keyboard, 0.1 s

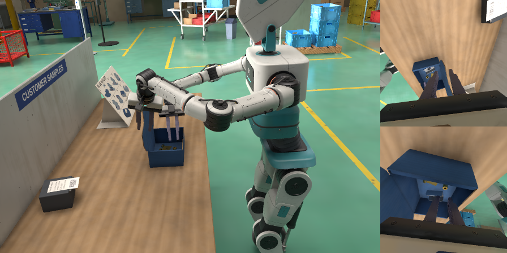R -125 747 1437, 4 77 -64, 100 1 7, 27. L -222 579 1231, -19 90 39, -98 -20 1, 34. Base. Camera 820, -3 43 90, 100 6 0

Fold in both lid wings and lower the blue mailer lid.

R> a2 r20 w8 i3 e1 j1
